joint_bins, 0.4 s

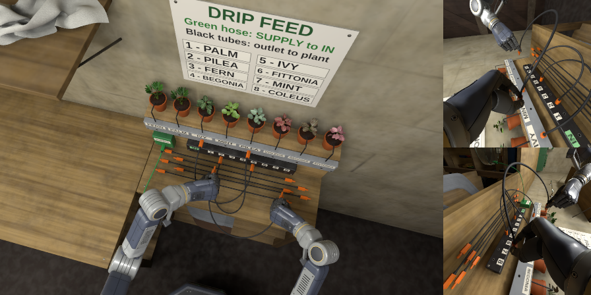R joints 28 39 -16 88 60 -81 -111, 616 -197 927, 82 7 -57, -9 100 0, 1, tips 16 36 124, 16 58 125, 7 45 63, -10 43 56, -22 42 51. L joints 11 49 -23 93 46 -77 -82, 619 49 1008, 81 -5 -58, 6 100 0, 1, tips 15 -35 124, 16 -57 126, 7 -45 63, -10 -43 56, -22 -42 50. Torso joints 498. Base. Camera 345 -47 1985, 36 9 -93, 25 -97 1

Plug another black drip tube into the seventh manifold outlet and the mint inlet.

110 138 125 82 128 159 107 0 128 128 128 128 128 128 128 128 128 128 128 128 128 128 128 120 139 129 84 133 152 107 0 128 128 128 128 128 128 128 128 128 128 128 128 128 128 128 128 128 128 128
